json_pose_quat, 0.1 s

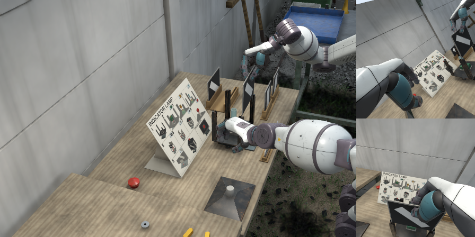R 586 -33 1122, 8 41 -91, 99 -11 4, 0, tips 21 47 153, 34 65 155, 9 68 154. L 529 409 1091, 38 -18 -91, -82 38 -42, 37, tips 22 -29 153, 34 -87 155, 9 -87 155. Base. Camera 170 1526 2029, 37 -73 -57, -91 -41 -6
{"right": {"position": [0.586, -0.033, 1.122], "rotation": [0.129, -0.726, -0.653, -0.171], "gripper": 0.000, "thumb": [0.021, 0.047, 0.153], "index": [0.034, 0.065, 0.155], "middle": [0.009, 0.068, 0.154]}, "left": {"position": [0.529, 0.409, 1.091], "rotation": [0.113, -0.524, 0.824, -0.182], "gripper": 0.037, "thumb": [0.022, -0.029, 0.153], "index": [0.034, -0.087, 0.155], "middle": [0.009, -0.087, 0.155]}, "base": [0.000, 0.000, 0.000]}

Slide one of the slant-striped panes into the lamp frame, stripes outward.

{"right": {"position": [0.586, -0.033, 1.094], "rotation": [0.128, -0.727, -0.653, -0.170], "thumb": [0.025, 0.070, 0.145], "index": [0.031, 0.053, 0.150], "middle": [0.008, 0.059, 0.149]}, "left": {"thumb": [0.021, -0.029, 0.154]}}
